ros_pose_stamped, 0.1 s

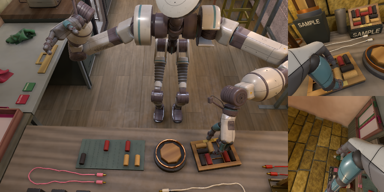R 526 -485 455, 92 37 15, 40 -86 -32, 119, tips 21 -14 152, 30 130 154, 6 130 155. L 758 191 56, 11 -33 -94, -97 -26 -2, 35, tips 21 -20 153, 21 -96 154, 9 -54 89. Base. Camera 1211 -49 981, -61 -9 -78, -10 99 -4
right_pose: {position: {x: 0.5264, y: -0.4854, z: 0.4548}, orientation: {x: -0.650, y: -0.020, z: -0.712, w: 0.265}}
right_gripper: {position: 0.1190}
right_thumb: {thumb_x: 0.0213, thumb_y: -0.0136, thumb_z: 0.1519}
right_index: {index_x: 0.0299, index_y: 0.1296, index_z: 0.1536}
right_middle: {middle_x: 0.0057, middle_y: 0.1302, middle_z: 0.1545}
left_pose: {position: {x: 0.7584, y: 0.1915, z: 0.0557}, orientation: {x: 0.780, y: -0.601, z: 0.145, w: 0.099}}
left_gripper: {position: 0.0347}
left_thumb: {thumb_x: 0.0211, thumb_y: -0.0198, thumb_z: 0.1534}
left_index: {index_x: 0.0213, index_y: -0.0962, index_z: 0.1540}
left_middle: {middle_x: 0.0090, middle_y: -0.0536, middle_z: 0.0891}
base: {forward: 0.0000, left: 0.0000, turn_left: 0.000}

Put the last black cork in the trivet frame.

right_pose: {position: {x: 0.5262, y: -0.4854, z: 0.4547}, orientation: {x: -0.650, y: -0.020, z: -0.711, w: 0.265}}
left_pose: {position: {x: 0.7604, y: 0.1762, z: 0.0779}, orientation: {x: 0.771, y: -0.615, z: 0.140, w: 0.092}}
left_gripper: {position: 0.0348}
left_thumb: {thumb_x: 0.0211, thumb_y: -0.0198, thumb_z: 0.1538}
left_index: {index_x: 0.0213, index_y: -0.0961, index_z: 0.1550}
left_middle: {middle_x: 0.0090, middle_y: -0.0540, middle_z: 0.0916}
base: {forward: 0.0000, left: -0.0001, turn_left: 0.000}
